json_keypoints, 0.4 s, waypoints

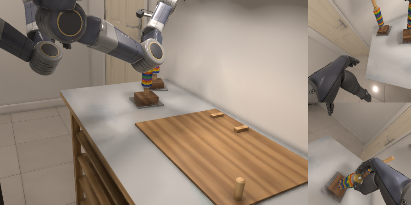R 640 -205 248, 0 0 -100, 62 79 0, 26, tips 15 26 125, 24 66 126, 6 67 126, -10 40 66, -22 39 60. L 489 163 240, 0 0 -100, -100 0 0, 96, tips 15 12 123, 21 -106 124, 4 -106 125, -13 -107 122, -28 -104 102. Base. Camera -505 -727 501, 86 36 -37, 40 -91 5
{"right": {"points": [639.4, -204.1, 368.2, 625.6, -222.5, 248.2, 653.8, -186.5, 248.2], "thumb": [15.1, 25.7, 124.8], "index": [23.8, 66.3, 125.6], "middle": [6.2, 66.7, 125.5], "ring": [-10.2, 39.7, 66.1], "little": [-21.7, 38.9, 59.8]}, "left": {"points": [489.7, 162.3, 359.7, 431.4, 162.6, 239.9, 547.4, 162.6, 239.6], "thumb": [15.1, 12.0, 123.1], "index": [21.1, -105.7, 124.2], "middle": [4.0, -106.2, 125.3], "ring": [-12.5, -106.9, 121.5], "little": [-28.1, -104.4, 102.2]}, "base": [0.0, 0.0, 0.000]}

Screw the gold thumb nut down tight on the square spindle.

{"right": {"points": [639.3, -203.8, 368.0, 625.9, -209.0, 248.0, 652.2, -199.1, 247.9], "thumb": [16.3, 40.6, 120.5], "index": [22.9, 58.8, 124.0], "middle": [6.3, 60.3, 122.8], "ring": [-10.2, 40.1, 61.8], "little": [-20.2, 39.0, 55.6]}, "left": {"points": [489.0, 162.6, 360.0, 430.8, 162.7, 240.1, 546.8, 162.7, 239.9]}, "base": [-0.2, -0.1, 0.000]}
